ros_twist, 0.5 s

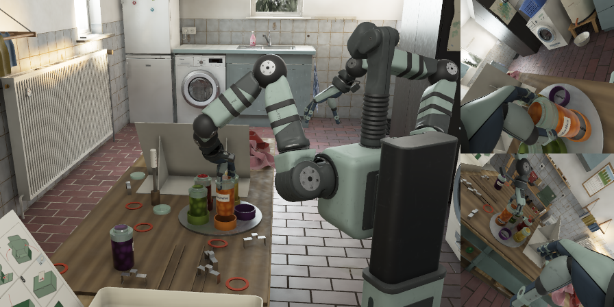R 354 -59 333, 0 0 -100, 63 78 -1, 81, tips 13 -10 103, 18 89 104, 3 90 105, -11 90 102. L 374 281 165, 1 1 -100, -60 80 0, 52, tips 12 -7 105, 20 -71 105, 5 -71 105, -8 -37 46. Base. Camera -886 874 720, 85 -41 -31, -44 -90 0

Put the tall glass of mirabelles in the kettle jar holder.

right_twist: {linear: {x: 0.000, y: 0.000, z: 0.000}, angular: {x: 0.00, y: 0.00, z: 0.00}}
right_gripper: {position: 0.081}
right_thumb: {thumb_x: 0.000, thumb_y: 0.000, thumb_z: 0.000}
right_index: {index_x: 0.000, index_y: 0.000, index_z: 0.000}
right_middle: {middle_x: 0.000, middle_y: 0.000, middle_z: 0.000}
right_ring: {ring_x: 0.000, ring_y: 0.000, ring_z: 0.000}
left_twist: {linear: {x: -0.003, y: 0.001, z: -0.039}, angular: {x: 0.00, y: -0.01, z: 0.00}}
left_gripper: {position: 0.037}
left_thumb: {thumb_x: 0.000, thumb_y: 0.000, thumb_z: 0.000}
left_index: {index_x: 0.000, index_y: 0.000, index_z: 0.000}
left_middle: {middle_x: 0.000, middle_y: 0.000, middle_z: 0.000}
left_ring: {ring_x: 0.000, ring_y: 0.000, ring_z: 0.000}
cmd_vel: {linear: {x: 0.000, y: 0.000}, angular: {z: 0.000}}
